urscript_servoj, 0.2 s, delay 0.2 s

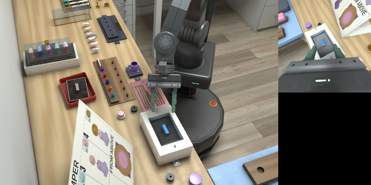R joints 15 19 114 -106 -19 -90, 573 -43 116, 69 15 -71, 18 -98 -3, 58. Torso joints 307. Camera 1238 26 932, -65 -15 -74, -24 97 1
servoj([0.2588, 0.3337, 1.9846, -1.8464, -0.3403, -1.5778])
rq_move(122)
set_torso([0.307])

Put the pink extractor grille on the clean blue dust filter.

servoj([0.1457, 0.1695, 2.1886, -1.6115, 0.0555, -1.3576])
